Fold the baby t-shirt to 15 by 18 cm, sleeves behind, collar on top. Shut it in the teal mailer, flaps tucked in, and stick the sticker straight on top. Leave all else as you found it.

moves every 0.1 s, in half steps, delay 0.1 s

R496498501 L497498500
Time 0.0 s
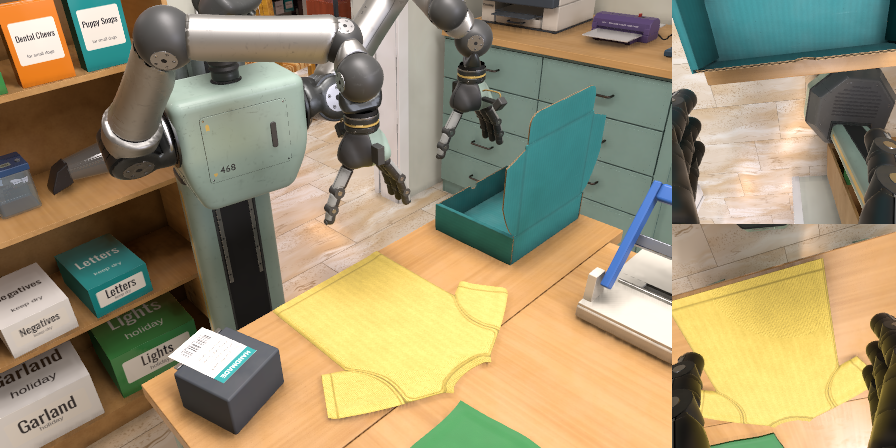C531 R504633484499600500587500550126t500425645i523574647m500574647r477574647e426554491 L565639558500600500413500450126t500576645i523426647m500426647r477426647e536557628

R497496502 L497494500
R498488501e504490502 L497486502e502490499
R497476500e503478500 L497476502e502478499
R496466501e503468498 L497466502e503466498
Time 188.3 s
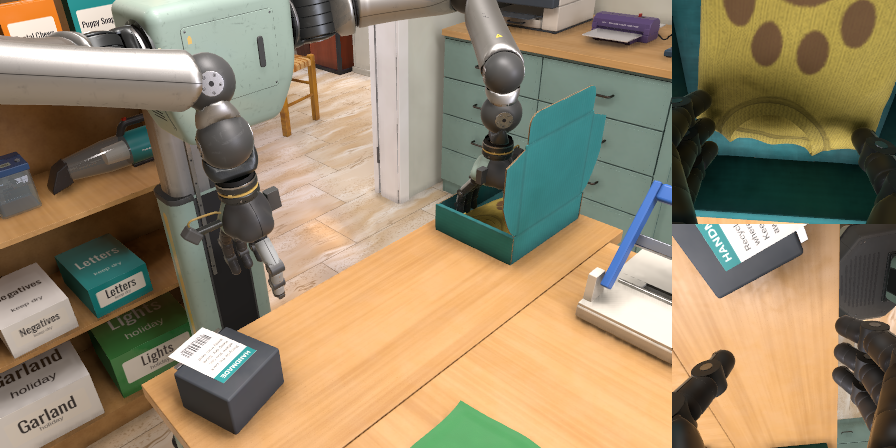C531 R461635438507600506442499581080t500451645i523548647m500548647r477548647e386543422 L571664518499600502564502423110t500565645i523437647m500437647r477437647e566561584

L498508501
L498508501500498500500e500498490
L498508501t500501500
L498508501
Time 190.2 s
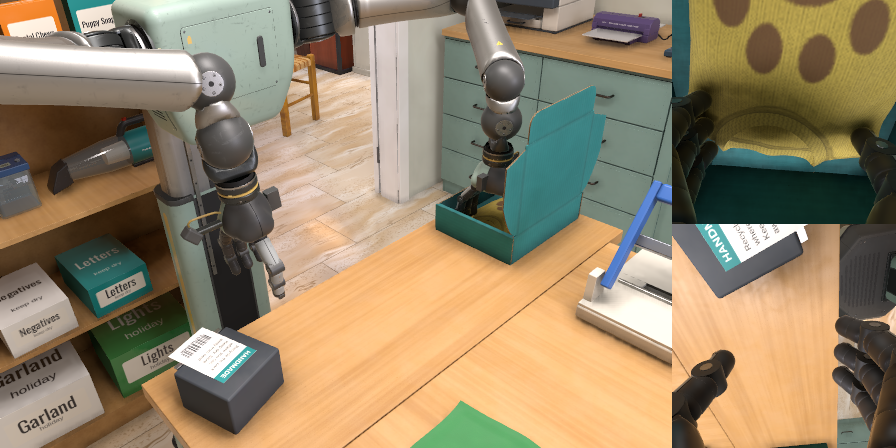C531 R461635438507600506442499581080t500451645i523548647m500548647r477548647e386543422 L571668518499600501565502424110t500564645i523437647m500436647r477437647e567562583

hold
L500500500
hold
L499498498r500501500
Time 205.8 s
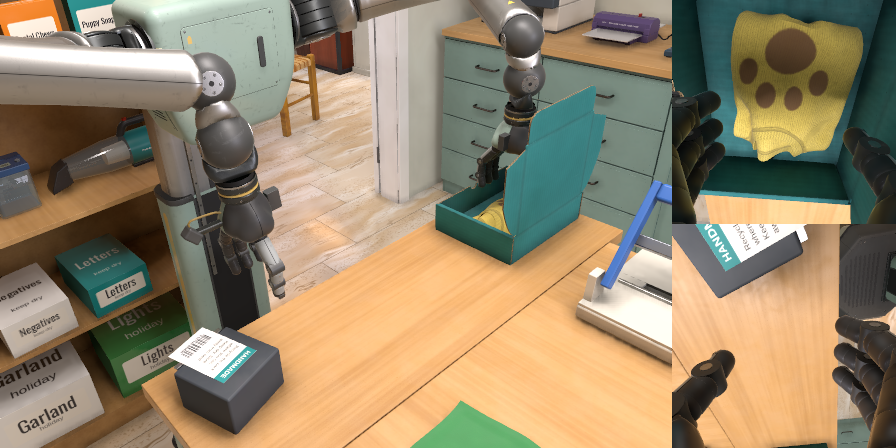C531 R461635438507600506442499581080t500451645i523548647m500548647r477548647e386543422 L581650524499600502565502424096t500558645i523444646m500443646r477443646e565554591

L472526479
L473528480
L477526482
L480526487
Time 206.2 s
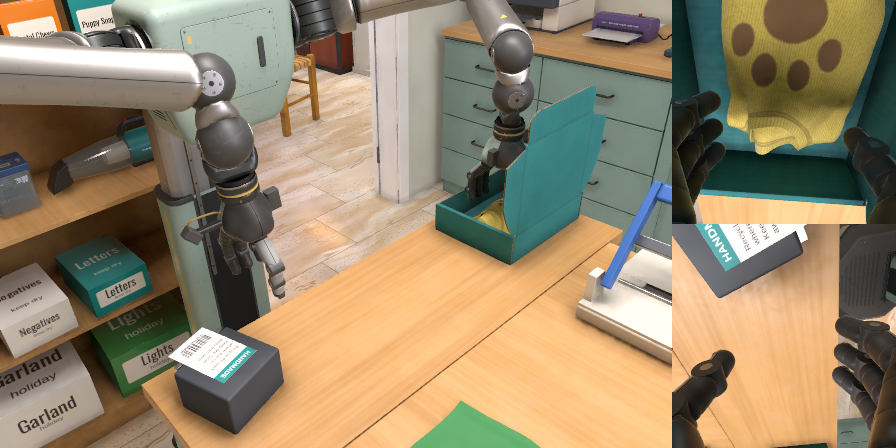C531 R461635438507600506442499581080t500451645i523548647m500548647r477548647e386543422 L575656520499600502565502424096t500558645i523444646m500443646r477444646e566556586

L487524492
L492522496
L496518501
L497516502
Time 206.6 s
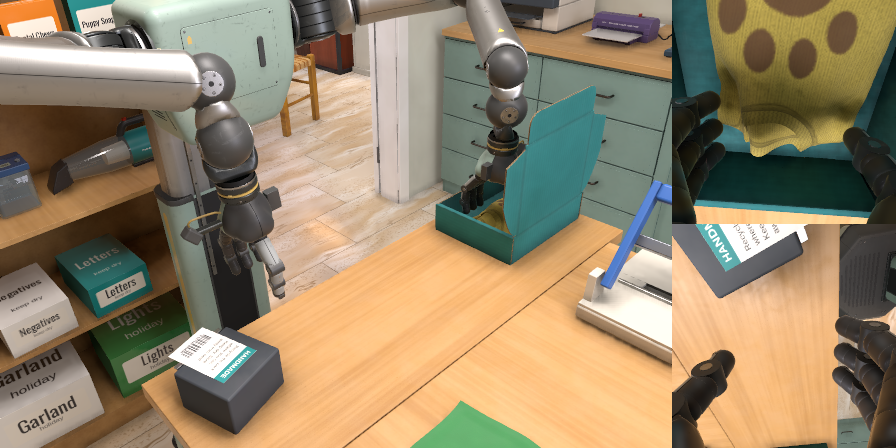C531 R461635438507600506442499581080t500451645i523548647m500548647r477548647e386543422 L573662517499600502565502424096t500558645i523444646m500443646r477444646e566558583

L498514501
L498512501
L498510501
L498508501
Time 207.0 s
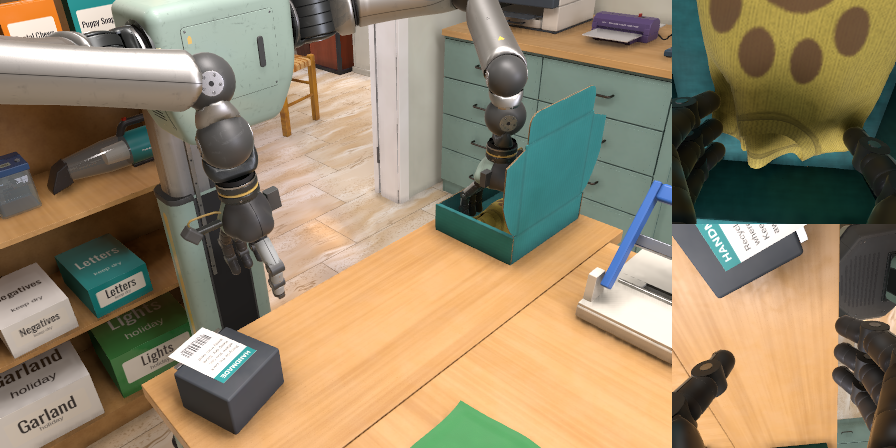C531 R461635438507600506442499581080t500451645i523548647m500548647r477548647e386543422 L573666517499600502565502424096t500558645i523444646m500443646r477444646e566560582

L498508501
L498506501
L498504501t500502500i500499500m500499500r500499500
hold
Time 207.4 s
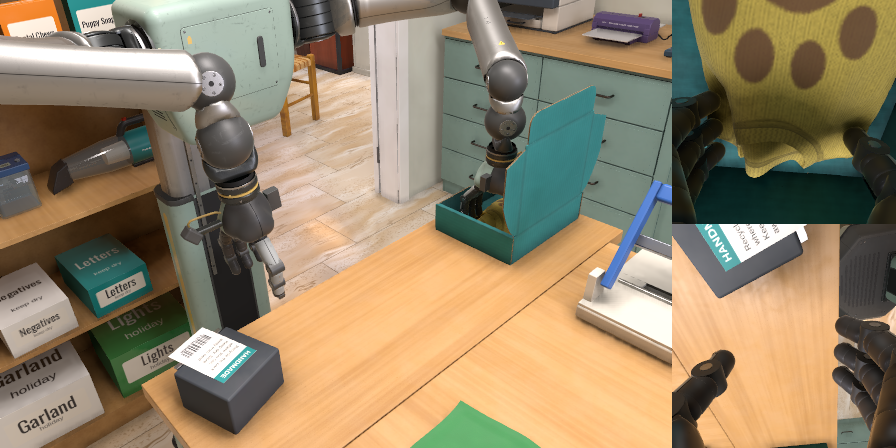C531 R461635438507600506442499581080t500451645i523548647m500548647r477548647e386543422 L573668517499600502565502424096t500558645i523444646m500443646r477444646e566561581

L497498502
L495498504t500502500i500498500m500498500r500498500
L495498504i500499500m500499500r500499500
L495498504t500503500i500498500m500498500r500498500
